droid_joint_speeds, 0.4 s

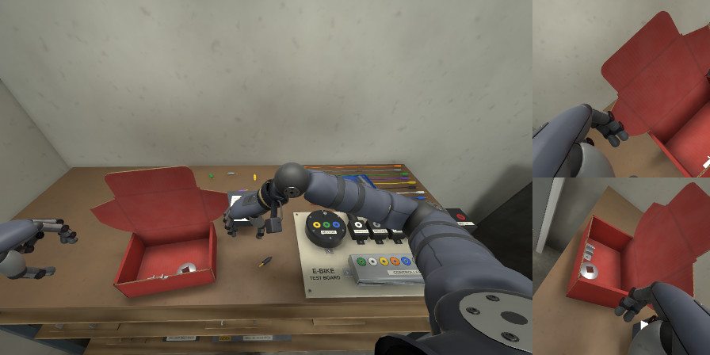R joints 50 48 -53 124 65 -71 8, 448 -104 962, 0 0 -100, 56 83 1, 52, tips 15 13 124, 24 80 125, 7 80 125, -10 40 66, -22 39 60. L joints 17 63 -2 130 65 -68 16, 480 273 1052, 23 -11 -97, -88 41 -26, 44, tips 15 -17 124, 23 -76 125, 6 -77 126, -10 -40 67, -22 -39 59. Torso joints 707. Base. Head -22 40. Camera 128 -32 1428, 71 -29 -64, -38 -93 0

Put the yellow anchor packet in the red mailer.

[0.01, 0.29, 0.20, -0.47, 0.40, 0.14, -0.55, 0.45, 0.000, 0.000, 0.000, 0.000, 0.000, 0.000, 0.000, 0.000, 0.000, 0.000, 0.000, 0.000, 0.000, 0.000, 0.000, 0.00, 0.00, 0.00, 0.01, 0.00, 0.00, 0.00, 0.54, 0.000, 0.000, 0.000, 0.000, 0.000, 0.000, 0.000, 0.000, 0.000, 0.000, 0.000, 0.000, 0.000, 0.000, 0.000, 0.000, 0.000, 0.000, 0.000, 0.00, 0.00]
